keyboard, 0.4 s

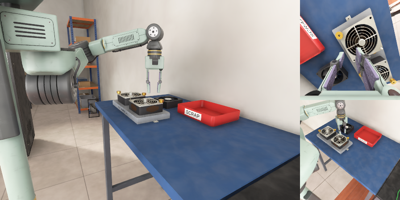R 19 133 767, -1 100 -1, -100 -1 -1, 32. Base. Camera 255, 0 24 97, 100 -1 0

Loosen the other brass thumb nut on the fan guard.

> d18 r1 s27 e45
